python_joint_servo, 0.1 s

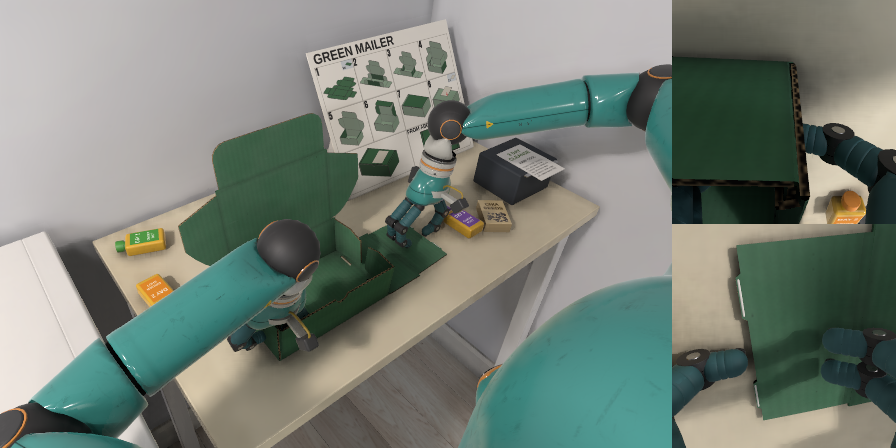R joints 94 78 -77 101 -81 68 133, 513 -258 4, 0 20 -98, 1 98 20, 47, tips 0 -32 128, 12 32 130, -12 32 130. L joints 86 47 -59 118 -123 98 172, 484 86 15, 30 2 -95, 0 100 3, 4, tips 0 11 128, 12 -10 130, -12 -10 130. Torso joints 385. Base. Camera 62 297 617, 60 -49 -64, -62 -78 2
right.servo_j([1.639, 1.369, -1.339, 1.770, -1.418, 1.178, 2.316])
right.gripper.move(0.047)
right.move_thumb(0.000, -0.032, 0.128)
right.move_index(0.012, 0.032, 0.130)
right.move_middle(-0.012, 0.032, 0.130)
left.servo_j([1.503, 0.827, -1.038, 2.060, -2.149, 1.708, 3.009])
left.gripper.move(0.004)
left.move_thumb(0.000, 0.011, 0.128)
left.move_index(0.012, -0.010, 0.130)
left.move_middle(-0.012, -0.010, 0.130)
torso.move(0.385)
base.move(0.000, 0.000, 0.000)

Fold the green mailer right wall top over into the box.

right.servo_j([1.637, 1.360, -1.338, 1.771, -1.416, 1.173, 2.320])
right.gripper.move(0.049)
right.move_thumb(0.000, -0.034, 0.130)
left.servo_j([1.505, 0.827, -1.039, 2.059, -2.148, 1.710, 3.007])
left.gripper.move(0.000)
left.move_thumb(0.000, -0.006, 0.116)
left.move_index(0.012, 0.005, 0.122)
left.move_middle(-0.012, 0.006, 0.120)
